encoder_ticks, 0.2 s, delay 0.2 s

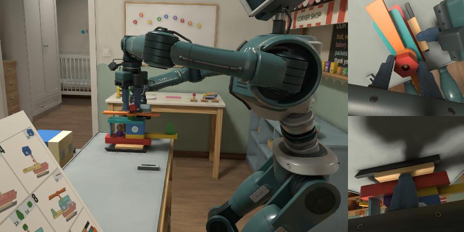R joints 75 36 -89 84 -66 55 118, 504 -54 46, -5 65 -75, -100 -9 -2, 0. L joints 99 8 -94 74 -81 91 -150, 500 -8 166, 0 1 -100, -58 -81 -1, 39. Torso joints 328. Base. Camera 229 1005 391, 11 -96 -24, -99 -13 3
2900,2462,1035,2999,1296,2677,3394,0,3173,2142,983,2886,1122,3080,337,39,328,0,0,2048

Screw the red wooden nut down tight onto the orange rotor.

2898,2459,1033,2996,1293,2675,3394,0,3173,2138,981,2878,1125,3084,361,48,327,0,0,2048
